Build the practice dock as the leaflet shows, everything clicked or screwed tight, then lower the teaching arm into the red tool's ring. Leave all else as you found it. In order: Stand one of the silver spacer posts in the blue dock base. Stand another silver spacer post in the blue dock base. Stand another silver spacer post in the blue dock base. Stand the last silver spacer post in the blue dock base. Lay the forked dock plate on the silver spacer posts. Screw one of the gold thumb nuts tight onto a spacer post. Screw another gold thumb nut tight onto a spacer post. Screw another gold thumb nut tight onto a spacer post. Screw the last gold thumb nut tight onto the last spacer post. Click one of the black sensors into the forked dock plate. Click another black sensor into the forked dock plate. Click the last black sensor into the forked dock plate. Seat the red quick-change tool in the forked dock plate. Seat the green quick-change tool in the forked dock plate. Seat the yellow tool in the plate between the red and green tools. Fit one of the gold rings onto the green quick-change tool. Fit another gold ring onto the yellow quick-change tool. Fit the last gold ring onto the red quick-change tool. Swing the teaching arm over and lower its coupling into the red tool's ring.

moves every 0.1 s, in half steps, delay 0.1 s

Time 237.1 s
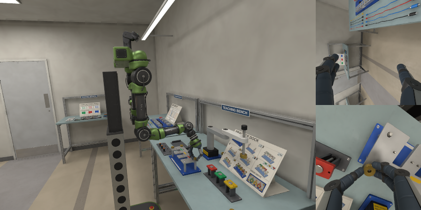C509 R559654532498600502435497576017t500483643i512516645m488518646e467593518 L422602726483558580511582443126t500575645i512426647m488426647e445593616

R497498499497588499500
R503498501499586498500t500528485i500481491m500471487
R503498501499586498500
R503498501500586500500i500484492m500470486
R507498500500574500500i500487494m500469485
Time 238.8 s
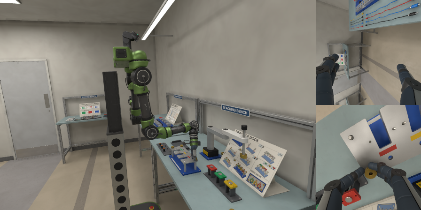C509 R556654532500600502515498599017t500482643i512508643m488525647e477593521 L422602726483558580511582443126t500575645i512426647m488426647e445593616

R507444475502496499500t500490502i500523503m500507500
R508446448502492499500t500492502m500503500
R513454413500490500500i500508501m500499499
R521462389500488500500t500498501i500501501m500497500
R528476371498486501500m500498500
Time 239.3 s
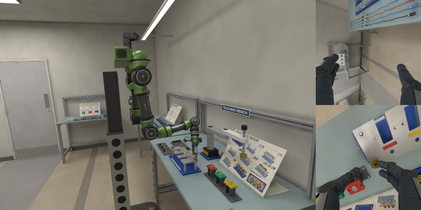C509 R559644524501600503511497599041t500472645i512530646m488530646e476593520 L422602726483558580511582443126t500575645i512426647m488426647e445593616

R534488365498484501500t500499500
R537502363498484501500i500499500
R537510363499484498500
R537520363499484498500
R538526365499484498500
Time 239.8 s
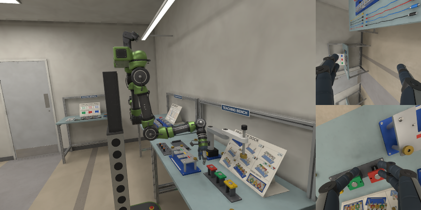C509 R565643497499600503501497600041t500471645i512529647m488529647e480593517 L422602726483558580511582443126t500575645i512426647m488426647e445593616

R538530365499482498500
R537532366499482498500
R537534366499482498500
R535534367499482498500
R535534367499480498500
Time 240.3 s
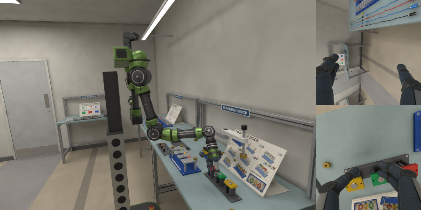C509 R573649470499600504489496599041t500471645i512529647m488529647e490591511 L422602726483558580511582443126t500575645i512426647m488426647e445593616

R532534366499480498500
R529534366499478498500
R527534365499478498500
R521532374499478498500
R517532391499480498500
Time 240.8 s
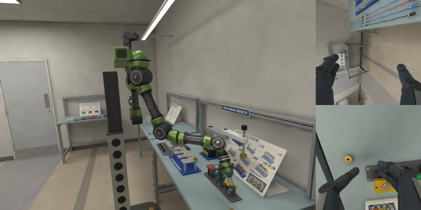C509 R579657444498600504475496597041t500471645i512529647m488529647e502585499 L422601726483558580511582443126t500575645i512426647m488426647e445593616

R510538426
R505542458499492498500
R501532484
R499518496
R498504501
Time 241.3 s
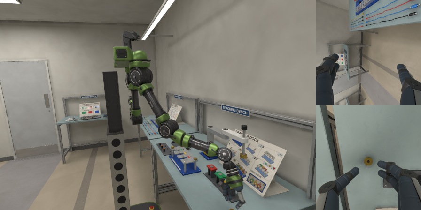C509 R581664431498600504468496595041t500471645i512529647m488529647e508581492 L422601726483558580511582443126t500575645i512426647m488426647e445593616

hold
hold
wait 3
R499498503
hold
hold
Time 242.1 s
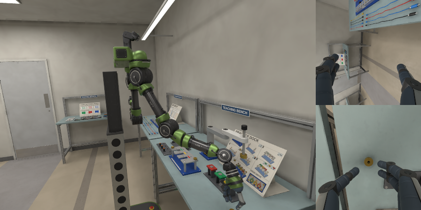C509 R581664431499600503468496595041t500471645i512529647m488529647e508581492 L422601726483558580511582443126t500575645i512426647m488426647e445593616

hold
R496518501
R496540501
R493560500
R496564501
R496548501
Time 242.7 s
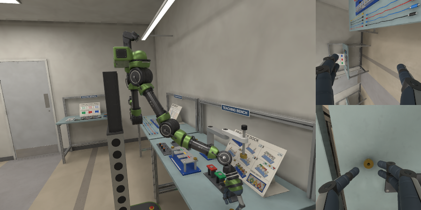C509 R581671431498600503468496595041t500471645i512529647m488529647e511578490 L422601726483558580511582443126t500575645i512426647m488426647e445593616

hold
hold
R497500502499500498500
hold
hold
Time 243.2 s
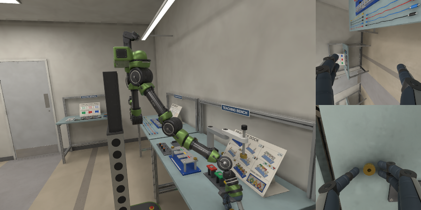C509 R581676431499600503468497595041t500471645i512529647m488529647e513577489 L422601726483558580511582443126t500575645i512426647m488426647e445593616

hold
Rt500508500i500491500m500491500
R496498501t500511500i500488500m500488500
Rt500511500i500487500m500488500
Rt500502499i500498499m500498499
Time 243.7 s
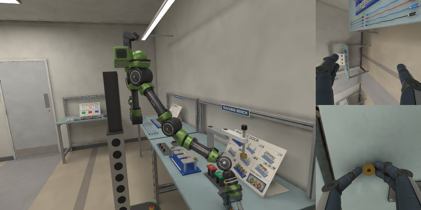C509 R580676431499600503468497595022t500480645i512519647m488519647e512578489 L422601726483558580511582443126t500575645i512426647m488426647e445593616

R498498501502500499500t500508498i500493498m500494498
Rt500515493i500488495m500488495
Rt500521491i500484494m500484494
Rt500519492m500484494
Rt500517493i500484494
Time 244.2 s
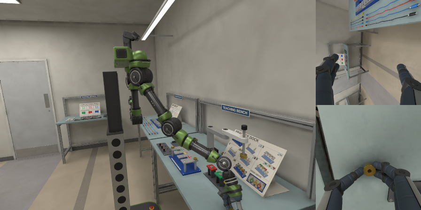C509 R580676431499600504468496595017t500483644i512517646m488518646e512578489 L422601726483558580511582443126t500575645i512426647m488426647e445593616

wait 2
R497496499
R497486502
R497474502
R498464501
R498462501
R498470501
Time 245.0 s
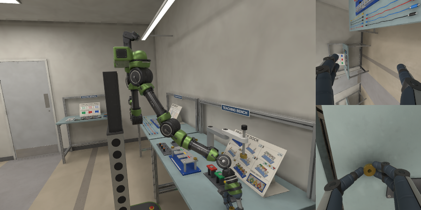C509 R580671432500600503468497595017t500483644i512517646m488518646e509580491 L422601726483558580511582443126t500575645i512426647m488426647e445593616

hold
hold
hold
hold
R492484530501494502500
R482468563501490502500
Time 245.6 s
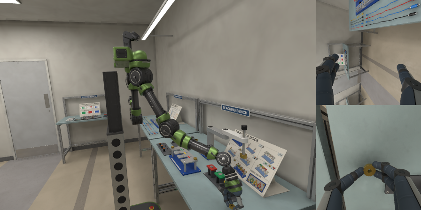C509 R580669432499600504468496595017t500483644i512517646m488518646e509580491 L422601726483558580511582443126t500575645i512426647m488426647e445593616

R475454597501484502500
R470448615500480500500
R467448625501478502500
R466452630503476501500
R467456632503476501500
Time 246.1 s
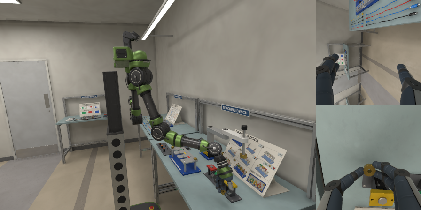C509 R575660454498600503456496589017t500483644i512517646m488518646e492590506 L422602726483558580511582443126t500575645i512426647m488426647e445593616

R465460633503474501500
R462464633502472503500
R457466631502472503500
R454470631504470502500
R451472630504470502500
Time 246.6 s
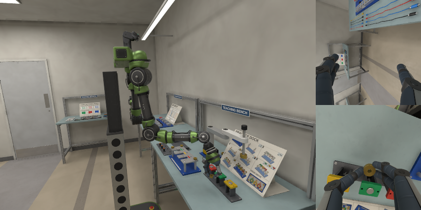C509 R568653480496600504440495580017t500483644i512517646m488518646e476593516 L422602726483558580511582443126t500575645i512426647m488426647e445593616

R448476630504468502500
R443478629501466502500
R436482626501464502500
R431486622503462501500
R423490618504460502500
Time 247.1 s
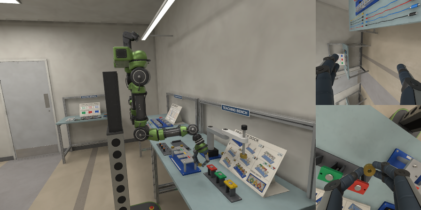C509 R557648506494600503423494563017t500483644i512517646m488518646e460593519 L422602726483558580511582443126t500575645i512426647m488426647e445593616

R417494613504458502500
R414498600502458503500
R415502585502460503500
R433514561502470503500
R454524536503480501500
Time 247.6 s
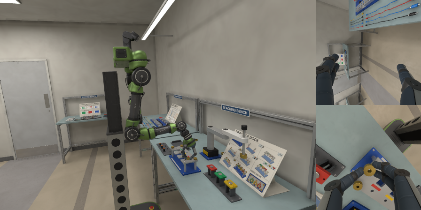C509 R541648525492600502409492540017t500483644i512517646m488518646e445590513 L421602726483558580511582443126t500575645i512426647m488426647e445593616

R475524517
hold
hold
hold
hold
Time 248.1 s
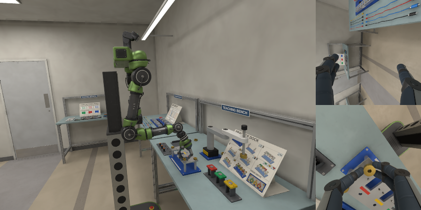C509 R538651528492600502407492536017t500483644i512517646m488518646e442590512 L422602726483558580511582443126t500575645i512426647m488426647e445593616

Rt500516494i500483493m500483494
hold
hold
R502500499
hold
hold
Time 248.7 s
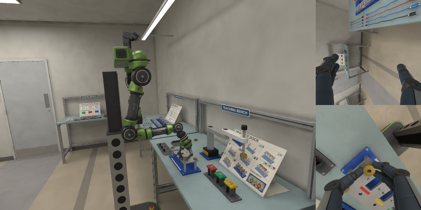C509 R538651528492600502407492536017t500482644i512516646m488517646e443590512 L422602726483558580511582443126t500575645i512426647m488426647e445593616

hold
R499502498501500497500
R499504498501500494500
R497508499
R497510499501506497500
R496508498499542498500
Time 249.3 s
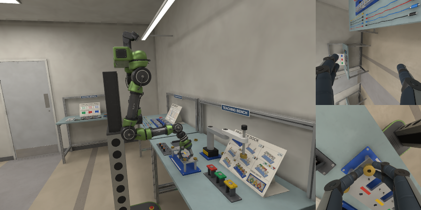C509 R538652528494600503407493536017t500482644i512516646m488517646e442589511 L422602726483558580511582443126t500575645i512426647m488426647e445593616

R498506497500584500500
R497502495500618500500i500485494m500485494
R497502495500634500500
R495502496497638499500
R495502496498632501500
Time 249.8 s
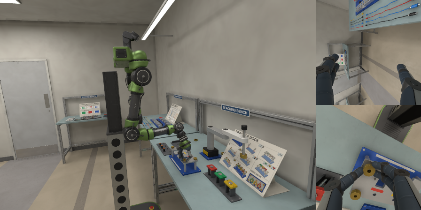C509 R538653527497600507446493584017t500482644i512516646m488517646e449591512 L422602726483558580511582443126t500575645i512426647m488426647e445593616

R496502498498596501500
R498502497498556501500
hold
hold
hold
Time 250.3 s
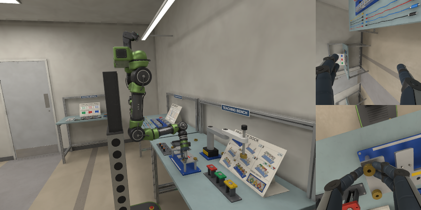C509 R538653527501600506495494600017t500482644i512516646m488517646e455592513 L422602726483558580511582443126t500575645i512426647m488426647e445593616

hold
R498502501497500502500t500509497i500492497m500492497
R499504506494498502500t500499500i500499500m500499500
R506504520494498502500t500498500i500501500m500501500
R511502534497496502500t500498500i500503500m500503500
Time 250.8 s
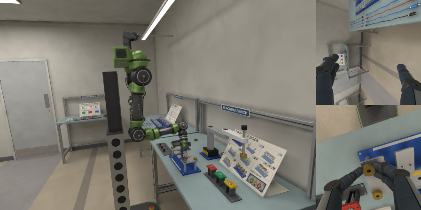C509 R538653528501600503495497600021t500479645i512517646m488517646e456593513 L422602726483558580511582443126t500575645i512426647m488426647e445593616

R500502532498494501500t500498500i500505500m500505500
R484500523t500499499i500506500m500506500
R466502511501494502500t500503499i500505500m500505500
R458502499501494502500
R468504471503494501500i500502500
